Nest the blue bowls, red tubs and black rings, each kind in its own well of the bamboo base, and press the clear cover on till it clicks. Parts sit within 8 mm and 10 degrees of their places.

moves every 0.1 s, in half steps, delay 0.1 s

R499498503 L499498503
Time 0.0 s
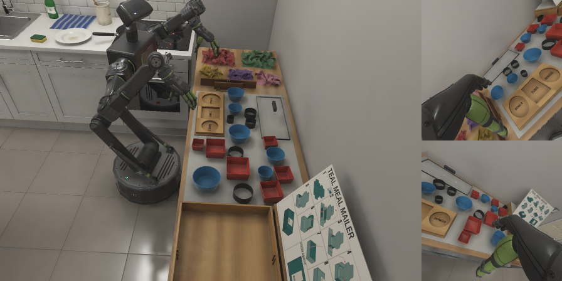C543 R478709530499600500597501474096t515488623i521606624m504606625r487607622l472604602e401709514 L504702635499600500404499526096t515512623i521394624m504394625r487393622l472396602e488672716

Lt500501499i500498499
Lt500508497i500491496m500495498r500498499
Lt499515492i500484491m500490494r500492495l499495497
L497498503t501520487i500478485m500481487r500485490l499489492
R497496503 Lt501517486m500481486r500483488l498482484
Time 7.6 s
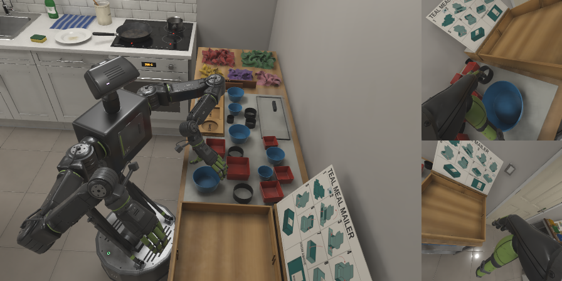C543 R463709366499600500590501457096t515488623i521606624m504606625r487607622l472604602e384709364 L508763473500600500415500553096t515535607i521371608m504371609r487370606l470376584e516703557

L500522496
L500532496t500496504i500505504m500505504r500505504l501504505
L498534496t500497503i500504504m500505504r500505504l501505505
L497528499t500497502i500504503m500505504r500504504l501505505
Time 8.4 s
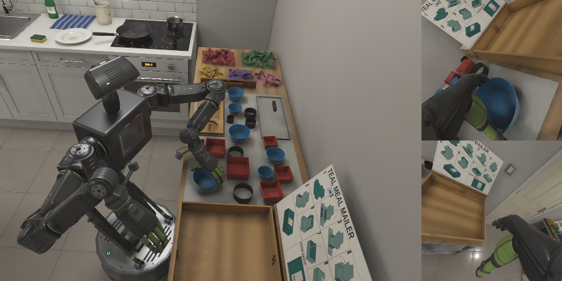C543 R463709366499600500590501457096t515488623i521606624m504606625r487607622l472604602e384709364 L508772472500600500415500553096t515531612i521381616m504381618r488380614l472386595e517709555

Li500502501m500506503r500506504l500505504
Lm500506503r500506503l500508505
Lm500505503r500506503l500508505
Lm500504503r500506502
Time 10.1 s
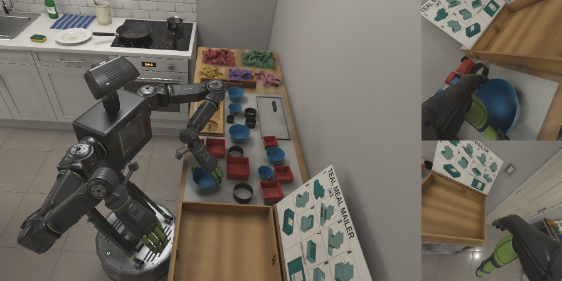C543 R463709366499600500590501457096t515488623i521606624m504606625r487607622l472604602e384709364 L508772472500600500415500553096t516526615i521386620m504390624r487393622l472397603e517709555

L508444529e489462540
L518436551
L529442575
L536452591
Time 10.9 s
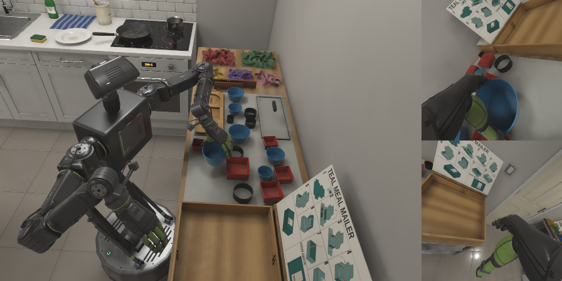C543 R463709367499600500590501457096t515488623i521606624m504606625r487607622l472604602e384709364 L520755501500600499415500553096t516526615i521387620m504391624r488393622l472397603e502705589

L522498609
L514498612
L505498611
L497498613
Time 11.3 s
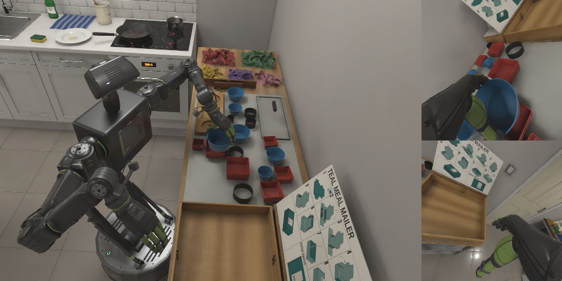C543 R463709367499600500590501457096t515488623i521606624m504606625r487607622l472604602e384709364 L524755524500600499415500553096t516526615i521387620m504391624r488393622l472397603e482711608

L492498611e385540546
L488498612e389544531
L487500610e395540520
L486500611e402534510
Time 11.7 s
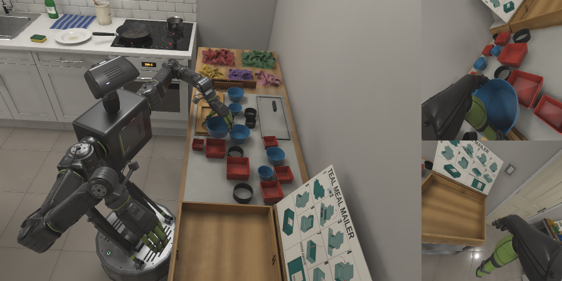C543 R463709367499600500590501457096t515488623i521606624m504606625r487607622l472604602e384709364 L522755548500600499415501553096t516526615i521387620m504391624r488393622l472397603e457720619

L486502611e410526505
L487506610e423522499
L487508610e434522494
L489508610e444522492
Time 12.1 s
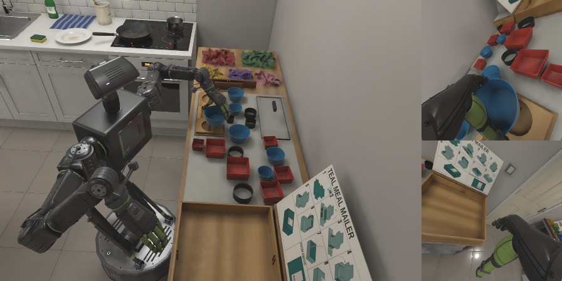C543 R463709367499600500590501457096t515488623i521606624m504606625r487607622l472604602e384709364 L519756572500600499415501553096t516526615i521387620m504391624r488393622l472397603e437726620

L491510609e457516493
L491510609e469510494
L492508611e481508495
L494508610e490504498
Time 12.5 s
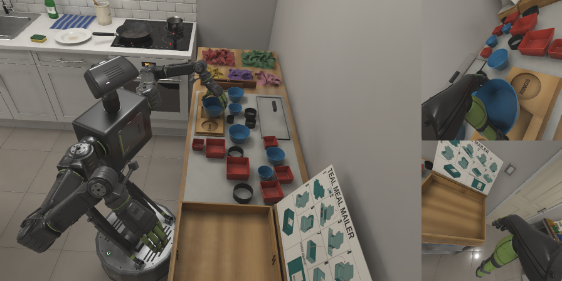C543 R463709367499600500590501457096t515488623i521606624m504606625r487607622l472604602e384709364 L517759596500600499415501553096t516526615i521387620m504391624r488393622l472397603e427730618

L496510609e502504499
L497512608e512502501
L499512603e519500503
L498512595
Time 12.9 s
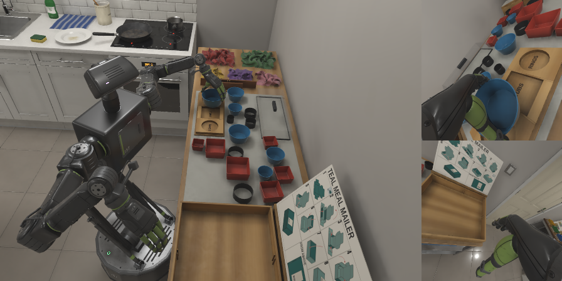C543 R463709367499600500590501457096t515488623i521606624m504606625r487607622l472604602e384709364 L516762620500600499415501553096t516526615i521387620m504391624r488393622l472397603e427731618

L499508568
L499506542
L501500517
L500498504503500501500
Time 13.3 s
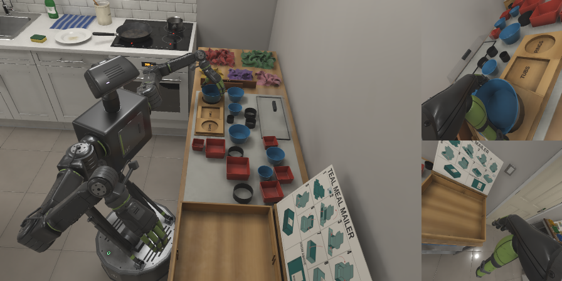C543 R463708367499600500590501457096t515488623i521606624m504606625r487607622l472604602e384709364 L516764633500600499415501553096t516526615i521387620m504391624r488393622l472397603e431730619

hold
hold
hold
hold
L500498496
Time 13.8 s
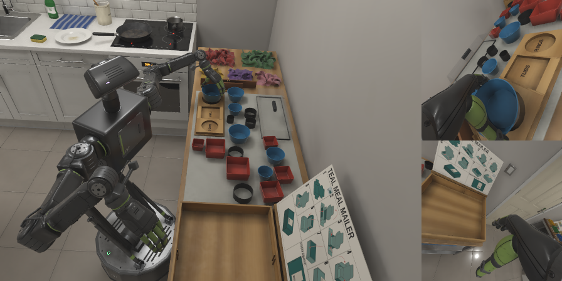C543 R463709367499600500590501457096t515488623i521606624m504606625r487607622l472604602e384709364 L516764634500600500415500553096t516526615i521387620m504391624r488393622l472397603e431730619

hold
L500496496
hold
hold
hold
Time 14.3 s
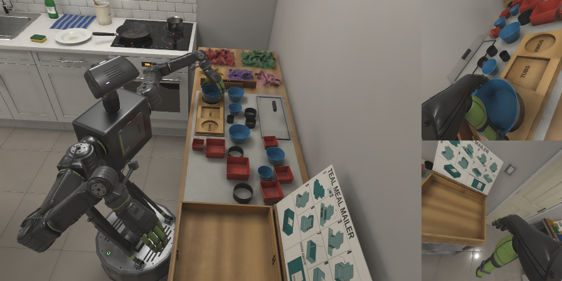C543 R463709367499600500590501457096t515488623i521606624m504606625r487607622l472604602e384709364 L516764633500600500415500553096t516526615i521387620m504391624r488393622l472397603e431730619

L497504497
L494512496499500498500
L496518495
L498520496
L499516498
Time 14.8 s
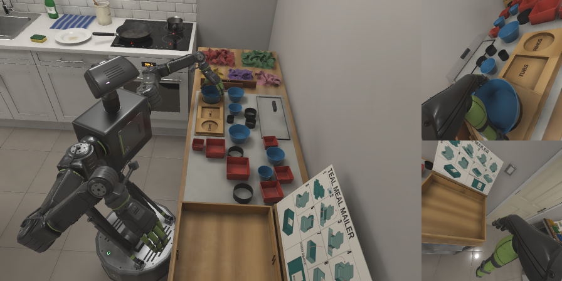C543 R463709367499600500590501457096t515488623i521606624m504606625r487607622l472604602e384709364 L515766633501600499415501553096t516526615i521387620m504391624r488393622l472397603e430731619

L500508500
hold
L501498497
hold
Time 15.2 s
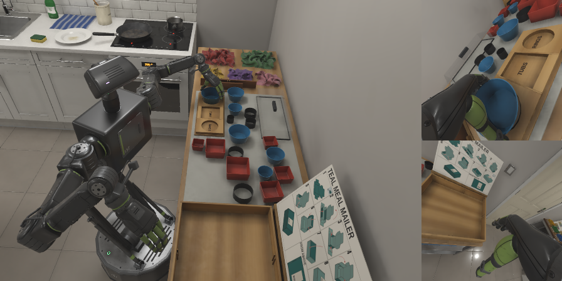C543 R463708367499600500590501457096t515488623i521606624m504606625r487607622l472604602e384709364 L515769633501600499415501553096t516526615i521387620m504391624r488393622l472397603e430732618

hold
L499500498t499498501i499508503m500506501
Lt500499500i500503501m500502500r500501500
Lt500501499i500499499m500499499r500499499l500499500
L499496498t500504497i500497498m500497498r500497498l500497498
L501482497t499505496i500496497m500495497r500495497l500496497
L503466492t500507493i500491493m500489491r500487492l499485488
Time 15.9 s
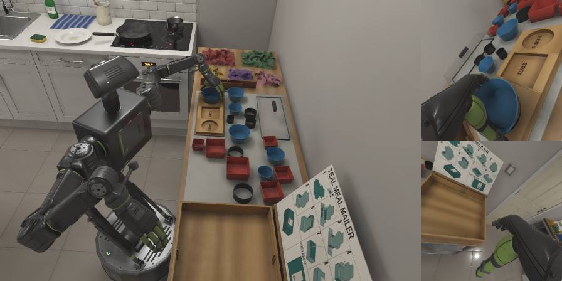C543 R463709367499600500590501457096t515488623i521606624m504606625r487607622l472604602e384709364 L515769633501600499415501553096t516530613i521384618m504388622r488391620l472397603e429732618

L510462474502494499500t500502498i500493495m500488491r500490493l499486489
L520464452502488499500t500498502m500492494r500490493
L530472428500484500500t499497503r500494496
L539482411498480501500l499496496e505494502
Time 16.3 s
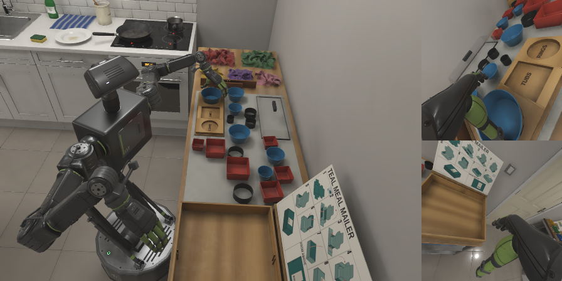C543 R463708367499600500590501457096t515488623i521606624m504606625r487607622l472604602e384709364 L518761626501600500412501548096t515532611i521377613m504376614r488378612l472385594e429730619

L542488403498478501500t500499501l499496496e514496502
L543490400500478500500e519488505
L543494400500478500500e531480506
L542496401500478500500e542480506
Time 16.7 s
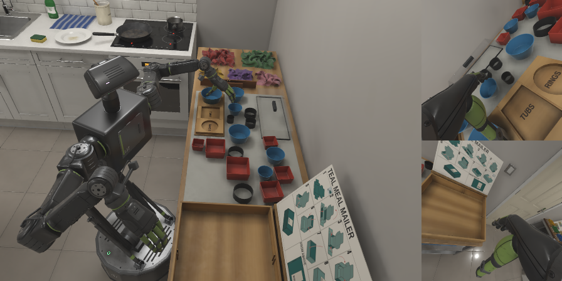C543 R463709367499600500590501457096t515488623i521606624m504606625r487607622l472604602e384709364 L527759605500600501406500534096t515530612i521377613m504376614r487376610l471382592e432728619

L542498403499478498500l500498498e550482504
L542502403497476499500e560482502
L542504403497476499500e575478497
L542506403500478500500e586474493
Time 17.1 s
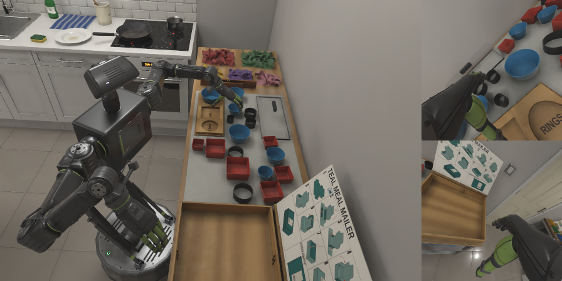C543 R463708367499600500590501457096t515488623i521606624m504606625r487607622l472604602e384708364 L536760584500600500401500517096t515530613i521377613m504376614r487376610l471380590e442723620

L542510403500478500500e596476484
L542512403497478499500
L539514409497478499500
L534516417498480501500
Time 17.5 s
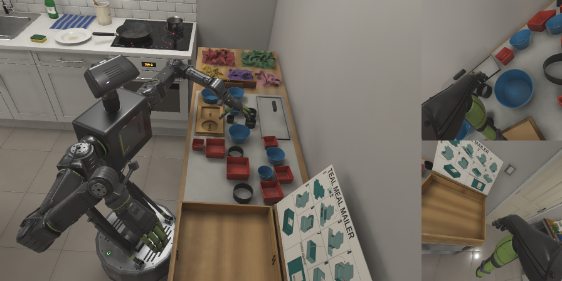C543 R463709367499600500590501457096t515488623i521606624m504606625r487607622l472604602e384708364 L546763563500600500400500501096t515530613i521377613m504376614r487376610l471380590e462718617

L524510441500484500500
L515506465499490498500
L506500484
hold
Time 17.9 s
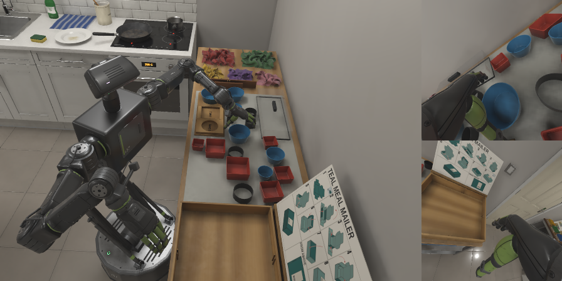C543 R463709366499600500590501457096t515488623i521606624m504606625r487607622l472604602e383708364 L551765552501600500400501491096t515530613i521377613m504376614r488376610l471380590e478713611

hold
hold
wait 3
L496498502
hold
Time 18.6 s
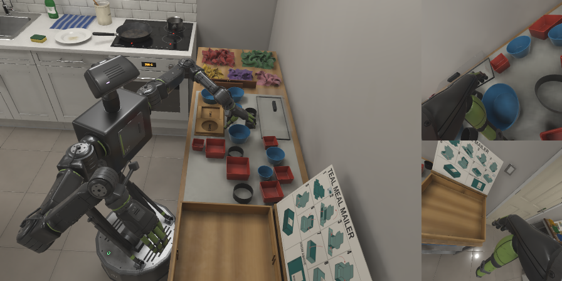C543 R463709367499600500590501457096t515488623i521606624m504606625r487607622l472604602e383708364 L551765552501600500400501491096t515530613i521377613m504376614r488376610l471380590e478712610

hold
L498498501
hold
L498502501t500495503i500505504m500505504r500506504l501505505
R498498501 L500512500501500502500
L501520497i500506504m500505504r500505504l501505505
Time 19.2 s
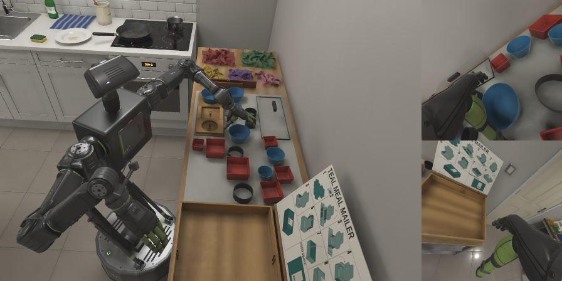C543 R463709367499600500590501457096t515488623i521606624m504606625r487607622l472604602e384708364 L551765552501600500400501491096t515529613i521377614m504377615r488377611l471381591e478713611

L501524497i500506504m500505503r500505503l500505504
L500520500i500506504m500505504r500505503l500505504
L498514501t500499501i500505503m500505503r500505503l500505504
L498506501t500497502i500506503m500505503r500504503l500505504
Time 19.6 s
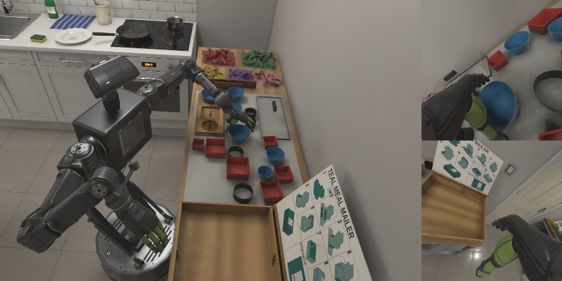C543 R463709367499600500590501457096t515488623i521606624m504606625r487607622l472604602e384708364 L551770551500600501400500491096t515524616i521385619m504384620r488384616l472388597e479713610

Lt500496502i500506503m500506503r500504503
Lt500495503i500501500m500505503r500505503l500507504
Lt500496503i500498499m500505503r500505503
Lt500501500m500505502r500506502
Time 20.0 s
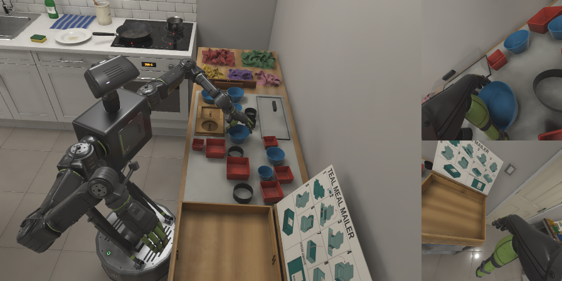C543 R463709367499600500590501457096t515488623i521606624m504606625r487607622l472604602e384708364 L551771552500600501400500491096t515521618i521390622m504391624r488389620l472395601e479713610

Lm500505501r500506501l500499500
Lt500493502i500502501m500501500r500503500
Lt500486505i500505502
Lt500482505i499507502m500501500r500499500
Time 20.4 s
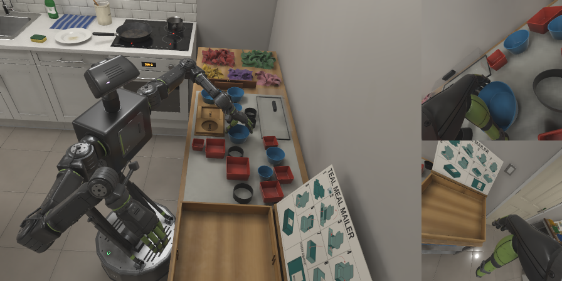C543 R463709367499600500590501457096t515488623i521606624m504606625r487607622l472604602e384708364 L551771552500600501400500491096t515521619i521388621m504394625r488396622l472396603e479713610

Lt499487504m500506501r500502501
Lt499490502r500504501
Li500508503m500508501
hold
hold
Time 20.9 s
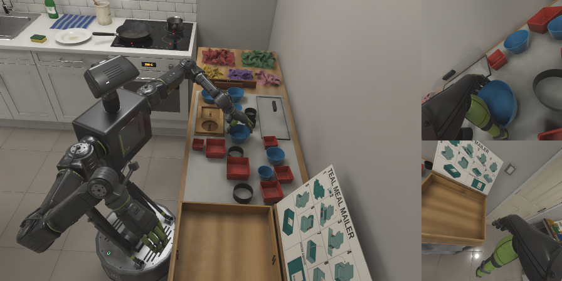C543 R463709367499600500590501457096t515488623i521606624m504606625r487607622l472604602e384708364 L551771551499600501400500491096t516515621i521388621m504391624r487395621l472397603e480713610

L498482501
L496464506500498500500t497492502
L488450523499492498500
L478448545499486498500
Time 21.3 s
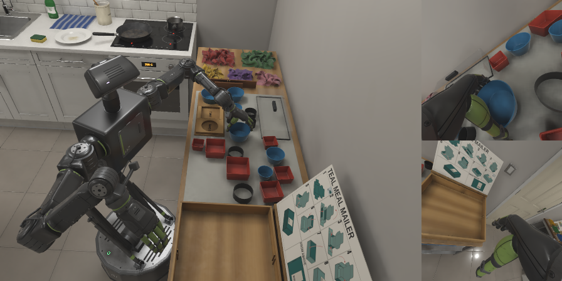C543 R463709367499600500590501457096t515488623i521606624m504606625r487607622l472604602e384708364 L551767552499600500400499490096t516516621i521389621m504391624r487395621l472397603e479713610

L467454569500478500500
L461466589500472500500
L458474597500470500500e425530529
L456478598500470500500e428534521
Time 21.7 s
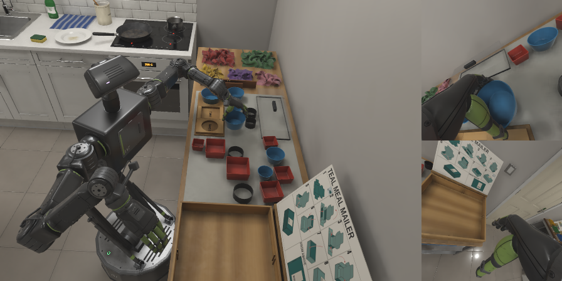C543 R463709367499600500590501457096t515488623i521606624m504606625r487607622l472604602e384708364 L544758568500600500404500473096t515516621i521389621m504391624r487395621l472397603e468715616

L456480598500468500500t497492501e427528519
L456478598500468500500e433520512
L456480598501468502500e438520508
L458482599500468500500e441518504
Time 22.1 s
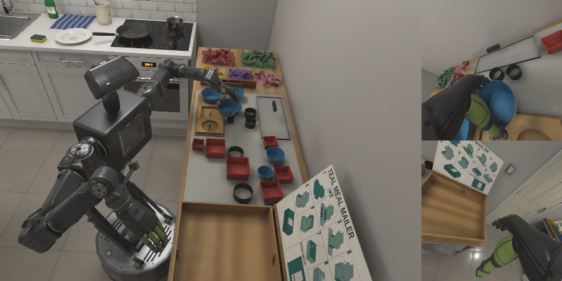C543 R463709367499600500590501457096t515488623i521606624m504606625r487607622l472604602e384709364 L534754590500600500413500451096t515516621i521389621m504391624r487395621l472397603e452722620

L458488599500468500500e440520502
L456492598501468502500
L456492598501468502500
L456496598500470500500
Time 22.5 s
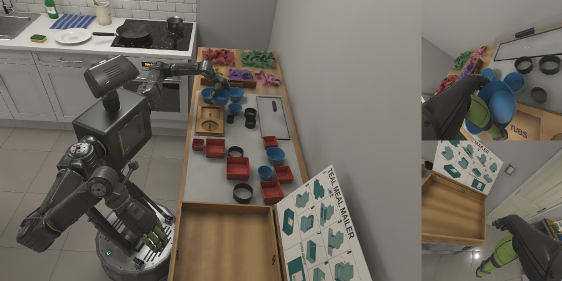C543 R463708367499600500590501457096t515488623i521606624m504606625r487607622l472604602e384708364 L525752611500600499427500432096t515516621i521389621m504391624r487395621l472397603e439725620

L460498594500470500500
L464500586500472500500e474512496
L473500562503480501500e481510497
L484502538503488501500
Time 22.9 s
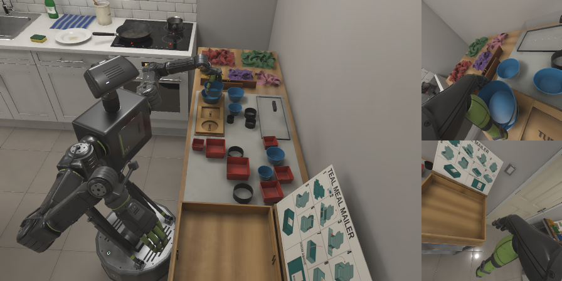C543 R463709367499600500590501457096t515488623i521606624m504606625r487607622l472604602e384708364 L517751629500600499442499419096t515516621i521389621m504391624r487395621l472397603e431727619

L492500517500494500500
L497498503500498500500t498493502i500508503m501508502r501505501
hold
hold
